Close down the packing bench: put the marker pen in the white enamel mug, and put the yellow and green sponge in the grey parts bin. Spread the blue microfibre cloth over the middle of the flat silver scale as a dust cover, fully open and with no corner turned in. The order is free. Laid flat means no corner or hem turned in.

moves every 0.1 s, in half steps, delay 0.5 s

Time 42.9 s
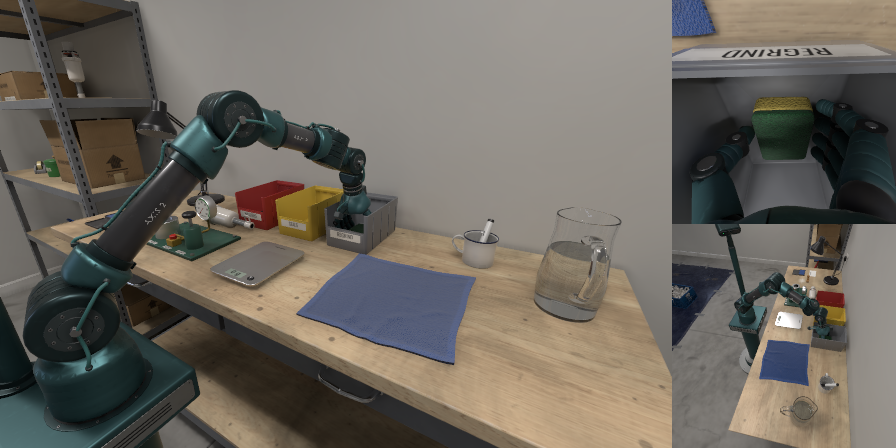C521 R517598491514596522416500554072t500454644i535544646m512545646r488544646l465544646

R487398483
R488400481497500499500
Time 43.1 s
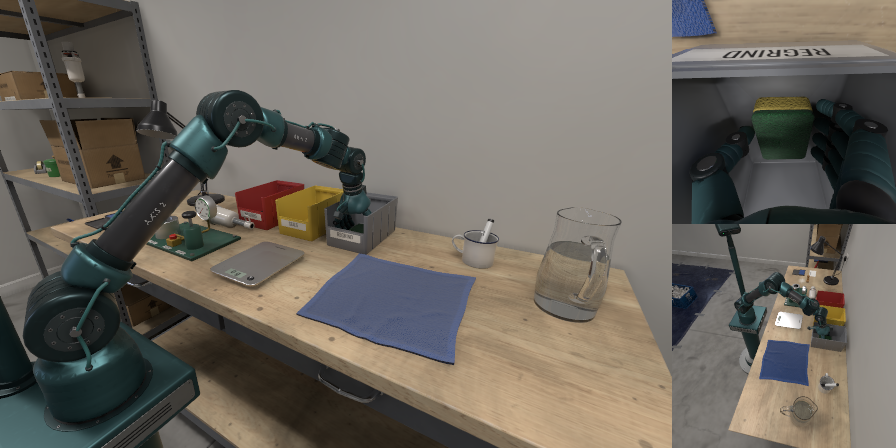C521 R517597491514596522416500554073t500454644i535545647m512544647r488544646l465544646

R489408483
R491428486
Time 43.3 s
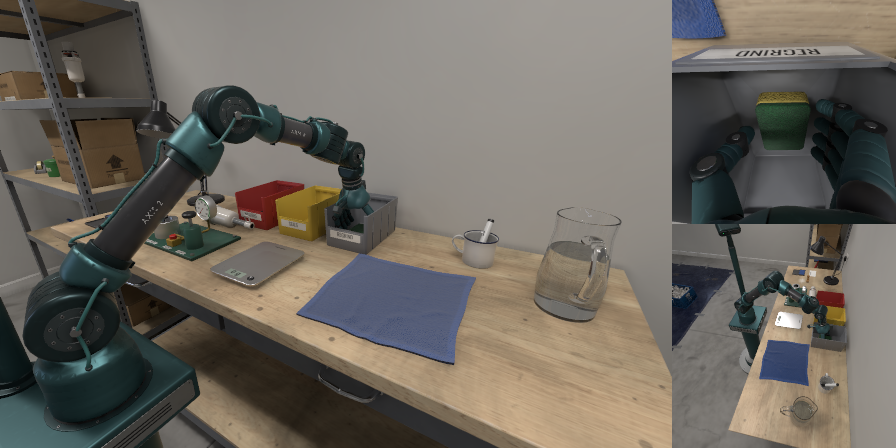C521 R517593490514596522416500554073t500454644i535544647m512544647r488544646l465544646

R495462493
hold
